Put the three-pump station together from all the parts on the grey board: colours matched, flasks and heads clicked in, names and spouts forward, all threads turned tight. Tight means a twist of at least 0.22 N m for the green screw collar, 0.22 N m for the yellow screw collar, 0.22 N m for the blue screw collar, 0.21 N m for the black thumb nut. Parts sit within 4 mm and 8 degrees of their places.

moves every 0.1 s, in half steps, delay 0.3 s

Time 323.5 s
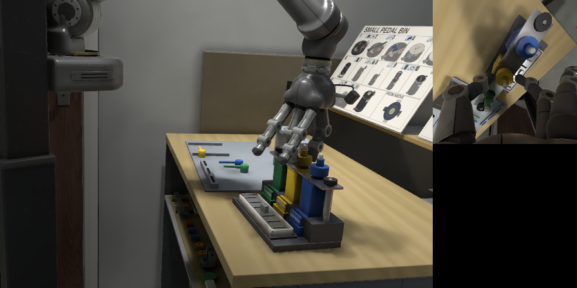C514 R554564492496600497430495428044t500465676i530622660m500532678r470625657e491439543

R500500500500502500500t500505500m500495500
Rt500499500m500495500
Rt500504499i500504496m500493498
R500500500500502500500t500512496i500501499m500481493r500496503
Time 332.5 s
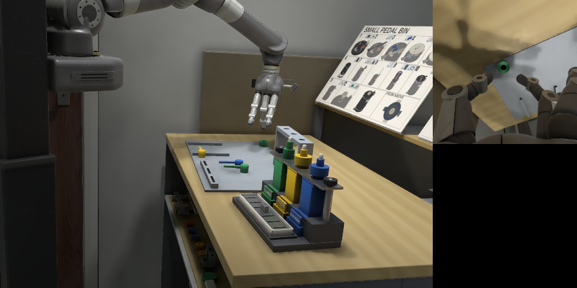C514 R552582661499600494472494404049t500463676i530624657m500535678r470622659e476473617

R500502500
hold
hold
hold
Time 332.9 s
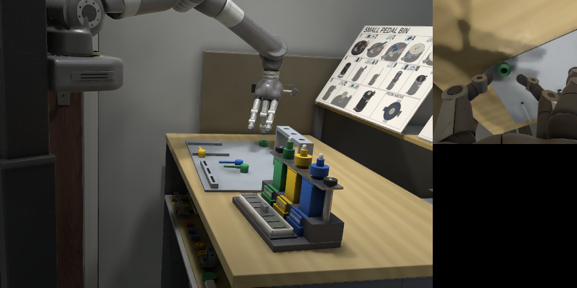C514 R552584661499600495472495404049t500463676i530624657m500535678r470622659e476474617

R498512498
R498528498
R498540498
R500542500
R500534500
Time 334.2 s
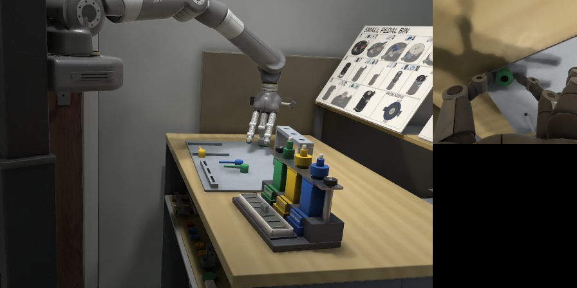C514 R551596661499600495471495404049t500463676i530624657m500535678r470622659e478482618

Rt500505500m500495500
Rt500505500m500495500
Rt500501500m500498500
Rt500505499i500498502m500494499r500502498
Rt500502500i500501500m500498500r500503497
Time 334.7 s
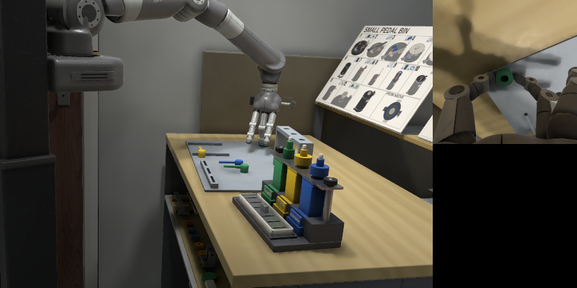C514 R551596661499600495471495404039t500468676i530624657m500530678r470621660e478481618

Rt500505499i500497502m500493498r500502498
Rt500508498i500494505m500488497r500498502
Rt500509497i500491507m500486495r500494505
Rt500510497i500493505m500486496r500492506
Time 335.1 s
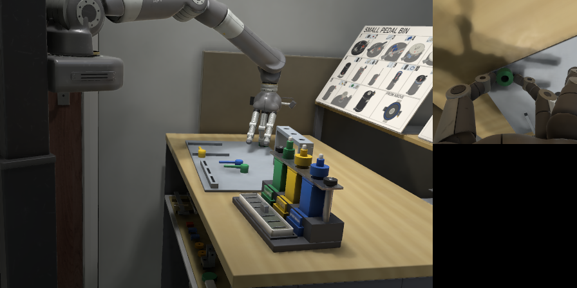C514 R551596661499600495471495404034t500470676i530625657m500528678r470621661e478481618

Ri500496503m500487496r500492506
Rt500508498i500499501r500494504
Rm500488497r500495503
Ri500500499r500496503
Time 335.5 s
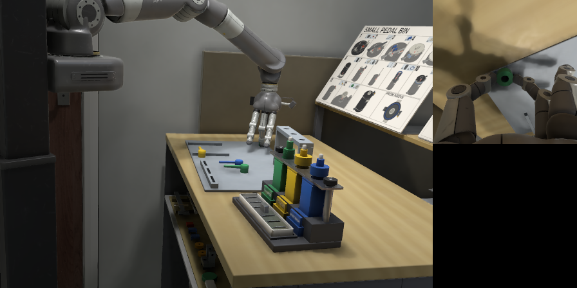C514 R551596661499600495471495404031t500471675i530609670m500526677r470614666e478481618

R500490500i500499500m500489497r500495503
R500470500t500507498i500499501
R499442496i500494503m500490497r500499500e498454490
R500412490500498502500t500506499i500494503m500491498r500498501e493434485
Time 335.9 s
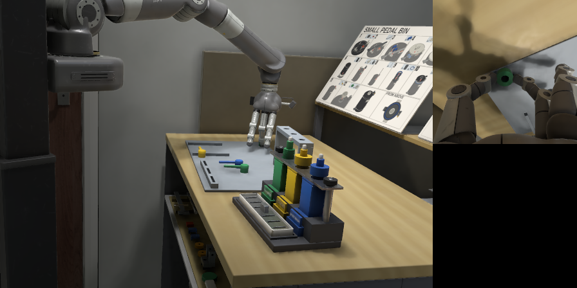C514 R551595661499600495471495404031t500471675i530607670m500526678r470607671e477481618

R502396473500494502500t500505499i500497502m500492498r500497502e486418481
R500392455500490500500i500496502r500496502e482404473
R499404431500486500500t500504499i500497501m500493498r500499500
R499422410500482502500i500501499m500494498r500501499
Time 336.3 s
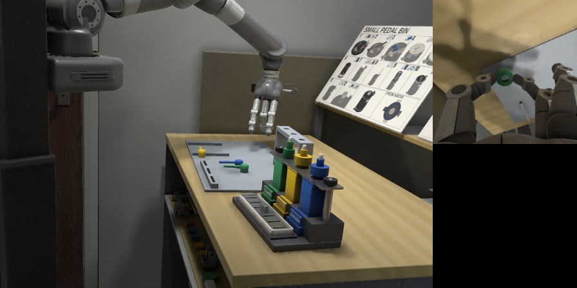C514 R551578658499600496473495404032t500471676i530602673m500527678r470603673e476467615

R499446392498478502500t500503499i500502498m500495498r500501499
R499464384498476500500i500504498r500502498
R498478380498476500500i500504498m500494498r500503498
R498482380498476500500t500506498i500501499m500490497r500501499
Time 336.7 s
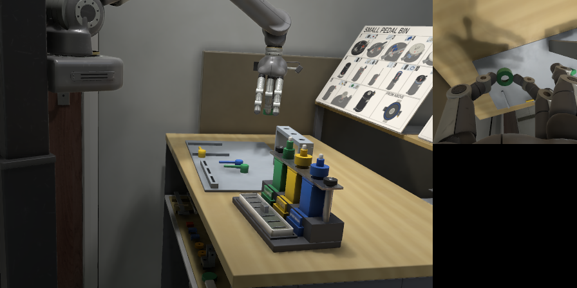C514 R551561640500600496487496401032t500471676i530601673m500527678r470602673e472446605

R498484380500476502500t500508498i500496502m500487497r500497502
R498484380500476502500t500509497i500494503m500486496r500494503
R498484378498476500500i500494503m500487496r500494503
R498484380498474500500t500508498i500495502m500489497r500495502
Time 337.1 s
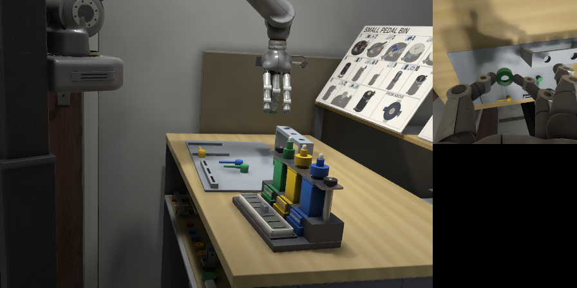C514 R551556613501600496506496400032t500471676i530602672m500526678r470603672e471433592

R498484380498474500500t500507498m500490497
R500484379500476500500t500506499i500498501m500491498r500498501
R498484380500476500500
R498484380498476500500t500505499m500492498
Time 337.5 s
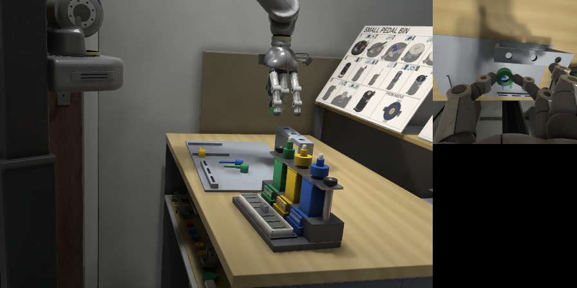C514 R551553587502600496525496403031t500471675i530596675m500526678r470596675e471425578

R498484380498476500500t500504499i500501500m500493498r500501500
R498484380498476500500t500503499i500504498m500495498r500504498
R498484378498476500500i500508496m500496499r500508496
R498484380498476500500t500502500i500510494m500497499r500510495
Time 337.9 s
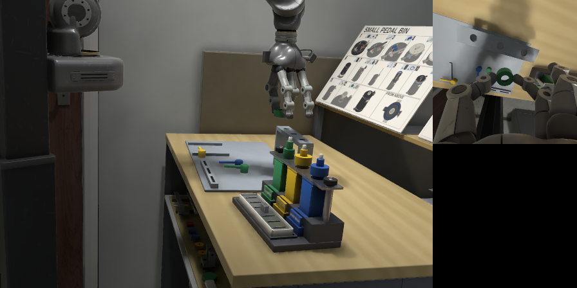C514 R550549560502600497543496410032t500471676i530596676m500527678r470596676e470420564

R498488380500476500500t500503499i500509495m500494498r500509495
R498490380500476500500t500504499i500504498m500493498r500504498
R498498386498476500500i500500501r500499500
R499508400498480500500t500505499i500497502m500492498r500497502
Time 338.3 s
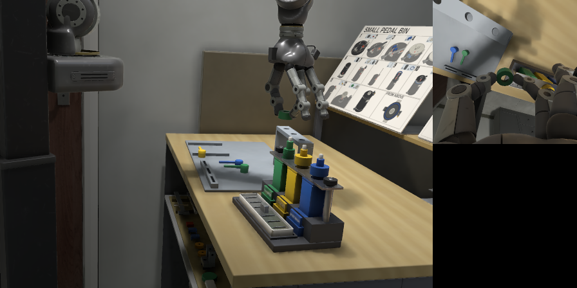C514 R550546533503600497559496419033t500471676i530606670m500527678r470606671e470418552

R501518428498486498500i500496502r500496502e511512457
R500526463500492498500r500496502e512512471
R499524486i500497501m500493498
R500514498t500504499i500499500m500494499r500500501
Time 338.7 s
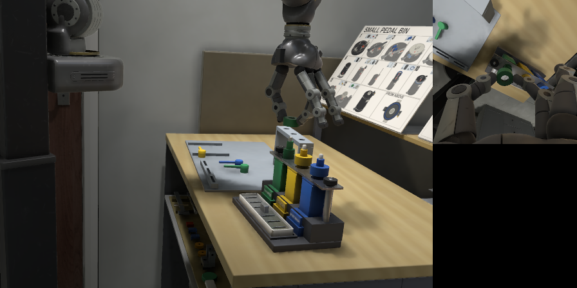C514 R550548512504600497571495429032t500471676i530604672m500527678r470604672e472420541

R500506500498500500500i500502499m500495499r500502499
R500502500t500503499i500504498r500503498
Ri500505497m500496499r500504497
Rt500502499i500506497r500506496
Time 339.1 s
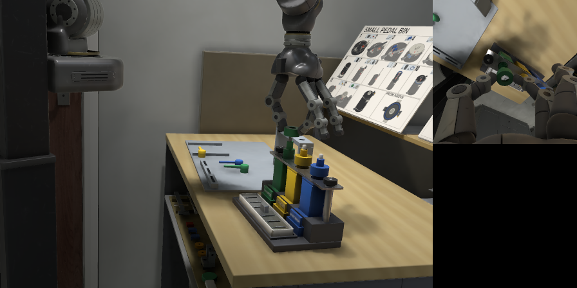C514 R550551510504600497572495430032t500471676i530602672m500527678r470603673e474421539

R498500500i500506496r500507496
Ri500505497r500506497
Rt500504499i500502499m500494498r500502499
R500506502t500506499i500497502m500492498r500496502
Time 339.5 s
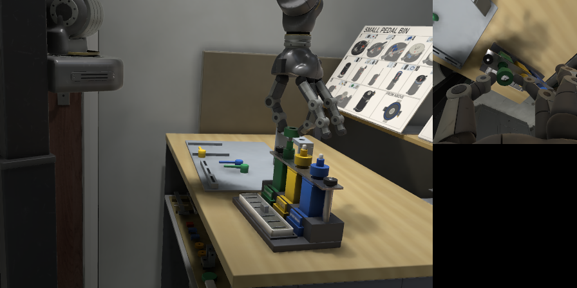C514 R550552510504600496572495430033t500471676i530610668m500527678r470609668e474421539

R497518503500500498500i500493504m500491498r500495503
R497528505i500492505r500492505
R498532502t500505499i500492504m500492498r500492505
R500532500t500504499i500496502m500494498r500495503
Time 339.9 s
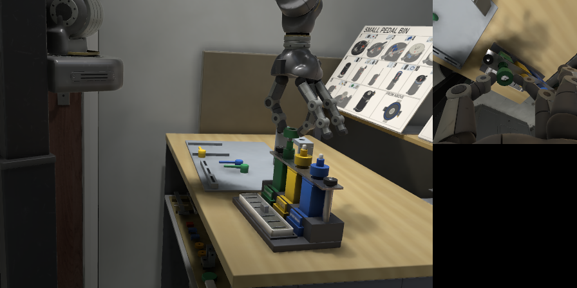C514 R549553510504600496572494430032t500471676i530608669m500527678r470608669e475422539

R500528500t500503499i500501499m500496498r500501499
R500516500500504500500t500502499i500506497m500497499r500506496
R500506500500512500500i500509495r500508495
R500502500500526500500t500503499m500494498r500507496
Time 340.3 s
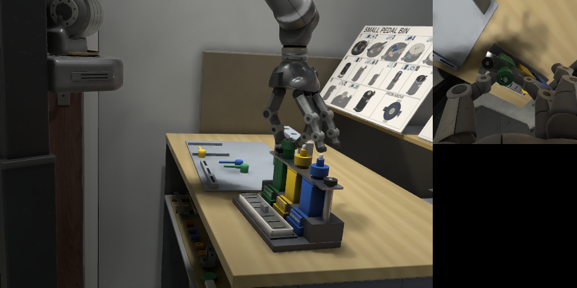C514 R549560510505600496572494430032t500471676i530602672m500527678r470602673e478424539

R500502502500546500500t500506498i500501500m500489497r500501500
R500502502500570500500t500508498i500494504m500487496r500493504
R500502502500594500500t500509498i500493504m500486496
R502502502500606500500m500486496r500493504
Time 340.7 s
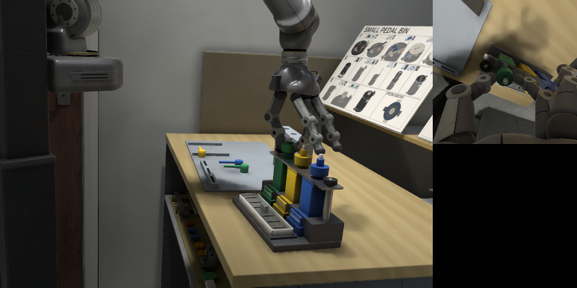C514 R549561510504600495556494417032t500471676i530610668m500527678r470610668e479425542

R502502500500608502500i500495503r500493504
R502502500500610502500t500507498i500494503m500487497r500493503
R502502500498610502500t500506498m500489497
R500502500498584500500m500490497r500497501e516520525
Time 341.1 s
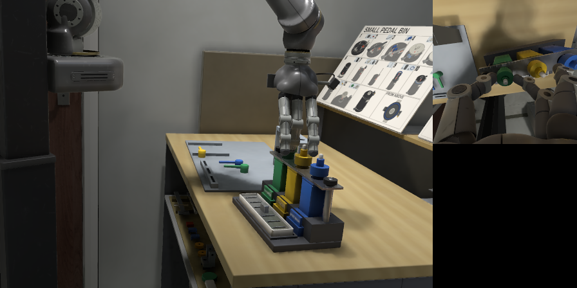C514 R549561510499600495483495402031t500472676i530603673m500526677r470601674e483429551

R500502500500540500500t500505499i500497501m500491498
Rt500504499m500492498
Ri500499500r500501500
Ri500501499
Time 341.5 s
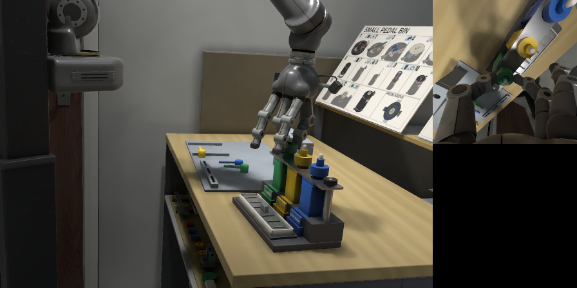C514 R550561510495600496431494428031t500472676i530597675m500527678r470596676e486433557

Rt500502499i500501500m500496499
Rt500500501i500500501m500499500r500499500
Rt500499500i500499501m500501500
Rt500497500i500499500m500503500
R499502496503498497500t500496500m500504500
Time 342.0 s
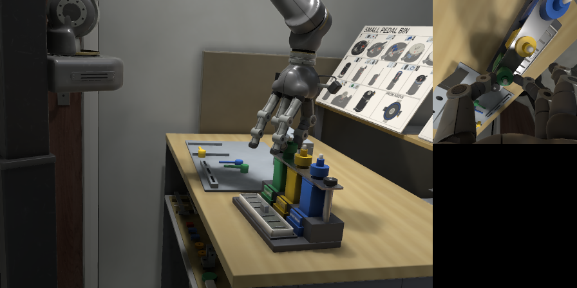C514 R550561510495600496430494428033t500471676i530597675m500527678r470596676e486433557

R497502488507500492500
R498498474508500492500i500507497r500507497
R504498460505500495500i500514492r500514493
R500500453t500501499i500513493r500513493
R485502452r500508495
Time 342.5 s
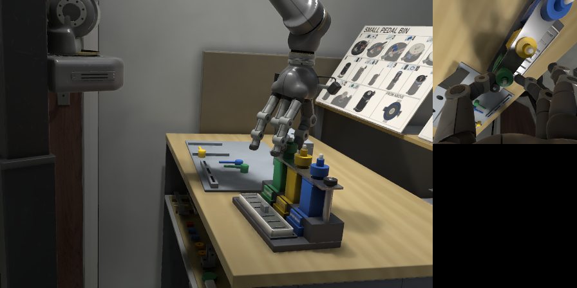C514 R549561509499600499430498428041t500466676i530596676m500531678r470596676e486432552

R469502460t500504499
R455502473t500506499i500501499
R448502497t500507499
R449502517t500506499
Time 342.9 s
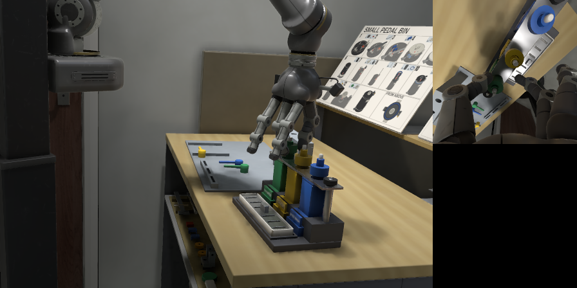C514 R549561500500600501430501428047t500461677i530610668m500532678r470609668e486432547

R460502533
R477500544t500499500
R494502548t500497500
R511500549t500495501
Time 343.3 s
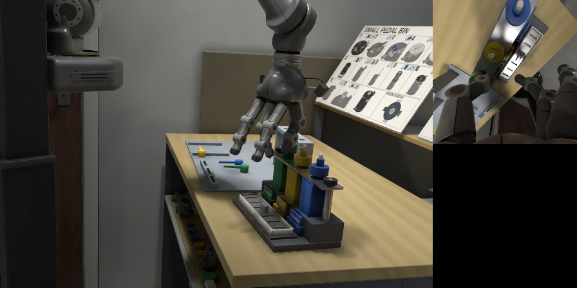C514 R539561499501600501430501429038t500470675i530610668m500532678r470610668e481427548

R527500541t500493501
R543500527t500492502
R551502507t500491502
R552500486t500492502
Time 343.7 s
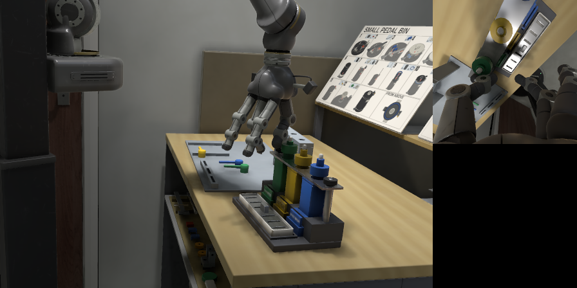C514 R538561508500600501430501428036t500472674i530611667m500532678r470610668e480427553

R541502471t500495501
R526500460t500498501
R507500456t500501500
R490500455t500502500
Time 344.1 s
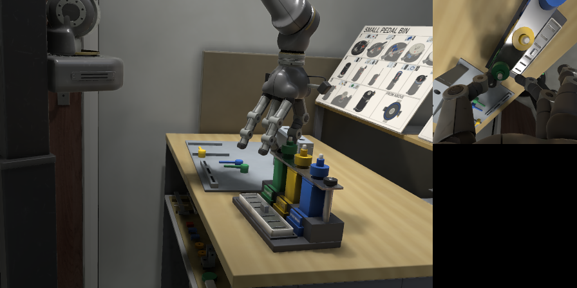C514 R548562509500600501431500428045t500463676i530611667m500532678r470610668e485432553

R473500463t500504499
R460500474t500506499
R451500492t500508499
R448502515t500507499
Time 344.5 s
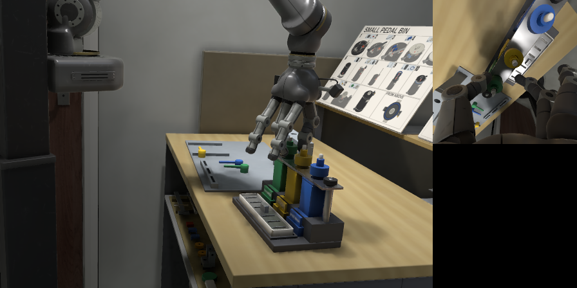C514 R549562500500600501430501428048t500460677i530611667m500532678r470610668e486433548

R457502536t500504499
R473500545t500501500
R490500549
R509500549t500497501
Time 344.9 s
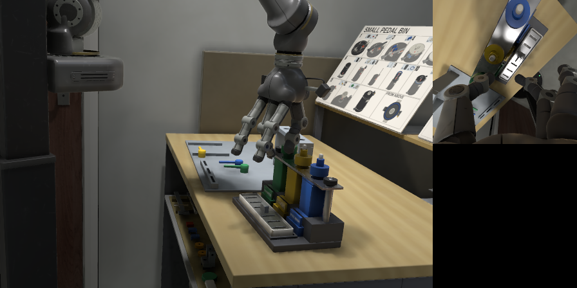C514 R539562498500600501430501429040t500468675i530611667m500532678r470610668e482428548

R525500542t500495501
R541500530t500493502
R550500512t500492502
R553500490t500491502
